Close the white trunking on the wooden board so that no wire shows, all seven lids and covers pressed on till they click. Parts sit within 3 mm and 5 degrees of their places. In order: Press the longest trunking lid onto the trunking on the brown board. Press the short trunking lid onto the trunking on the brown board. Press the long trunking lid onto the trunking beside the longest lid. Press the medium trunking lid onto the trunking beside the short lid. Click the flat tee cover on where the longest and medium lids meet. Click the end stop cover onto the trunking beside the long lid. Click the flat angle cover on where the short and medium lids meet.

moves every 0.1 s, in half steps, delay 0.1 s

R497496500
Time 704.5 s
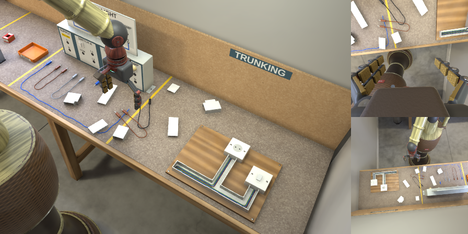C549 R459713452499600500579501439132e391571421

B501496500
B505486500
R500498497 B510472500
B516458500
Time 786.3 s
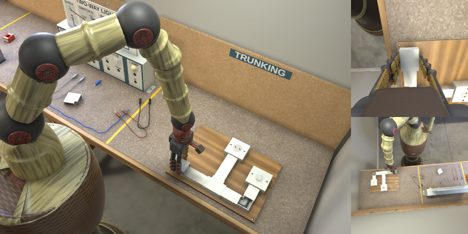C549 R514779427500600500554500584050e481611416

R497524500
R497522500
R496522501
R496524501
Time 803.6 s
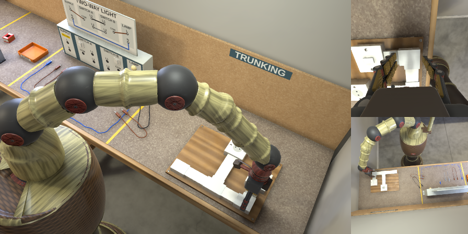C549 R577778389498600500446499416074e502635389

R497496500500500500470
hold
hold
hold
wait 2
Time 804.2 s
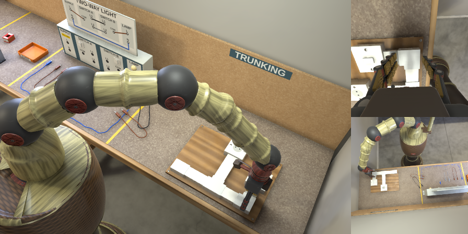C549 R577778389498600500446499416069e503635389

hold
hold
hold
hold
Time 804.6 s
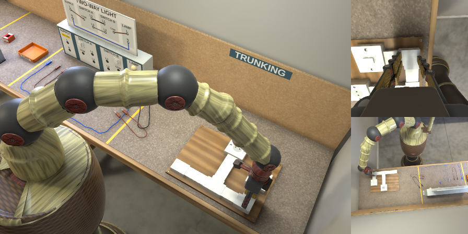C549 R577778389498600500446499416044e503635389

R497500500
R497508500
R497516500
R497520500
R497522500
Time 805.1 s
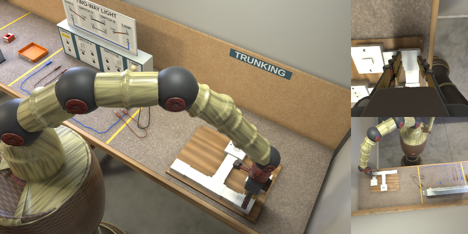C549 R577780389498600500446499416044e503636389

hold
hold
R496520498
hold
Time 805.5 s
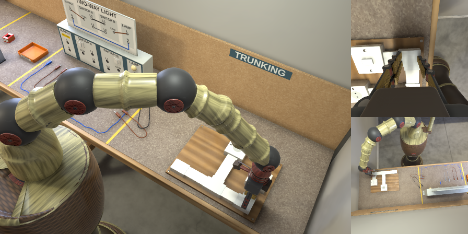C549 R577780389498600500446499416044e504638389

R496516498500500500540
R496502498500500500540
R496482498500500500540
R496442498500500500540
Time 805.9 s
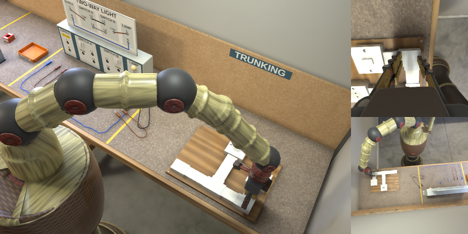C549 R577780389498600500446499416044e503638389

R494400499500500497540
R487372500500500497540
R480372500499500498540
R469384499500500500540
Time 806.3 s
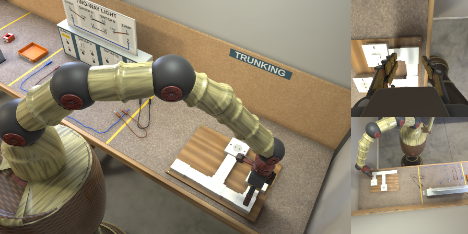C549 R578768389499600500446500416070e498624389

R460402498500500500540
R455438497500500500540
R459472499
R472494499
